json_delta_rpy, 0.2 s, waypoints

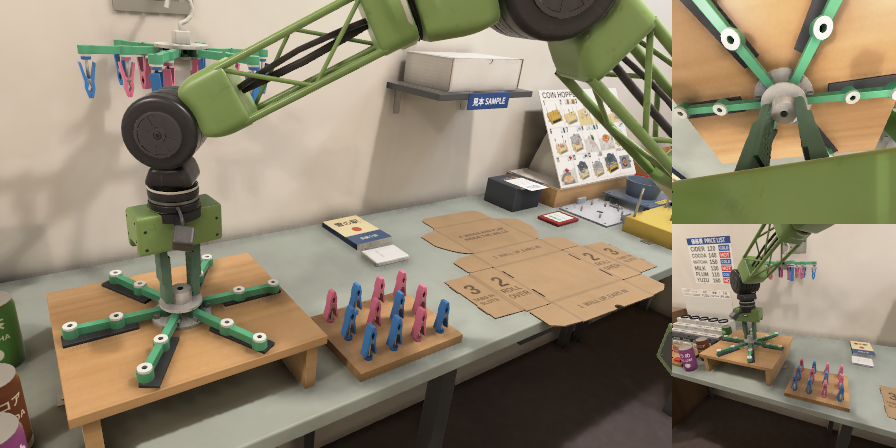R 1010 145 116, 0 0 -100, 71 70 0, 27. Base. Camera 751 712 497, 8 -92 -40, -99 -11 7

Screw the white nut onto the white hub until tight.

{"arm": {"position": {"x": -0.9, "y": -0.5, "z": 0.0}, "rotation": {"roll": 0.0, "pitch": 0.0, "yaw": -20.5}, "grip": 0.00}}
